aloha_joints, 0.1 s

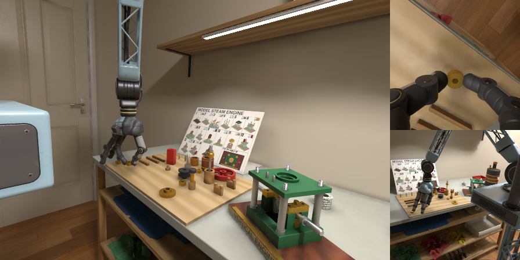R joints -21 41 19 120 -33 24 -53, 501 332 855, 1 -1 -100, -50 87 -1, 19, tips 0 -22 175, 30 97 175, 0 20 177, -30 108 171. Torso joints 546. Camera 132 -349 1096, 73 66 -15, 68 -74 5
[-0.375, 0.709, 0.331, 2.097, -0.573, 0.426, -0.933, 0.12, 0.000, -0.022, 0.175, 0.030, 0.097, 0.175, 0.000, 0.020, 0.177, -0.030, 0.108, 0.171, 0.546]

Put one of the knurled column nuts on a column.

[-0.292, 0.676, 0.357, 2.139, -0.582, 0.419, -1.007, 0.03, 0.000, -0.013, 0.173, 0.030, 0.095, 0.176, 0.000, 0.007, 0.172, -0.030, 0.108, 0.171, 0.546]
